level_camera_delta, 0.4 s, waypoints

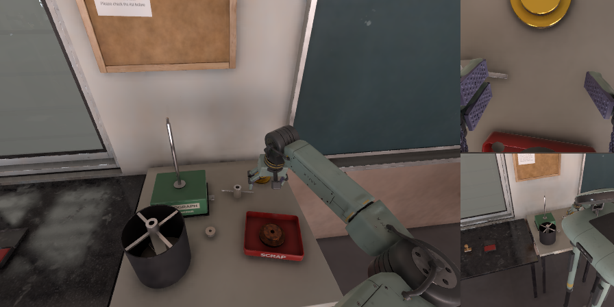R 127 545 567, -4 95 32, 100 3 3, 98. Base. Camera 614, 0 59 81, 100 0 0

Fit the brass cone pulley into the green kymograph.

R501508588487513496500 B500500500
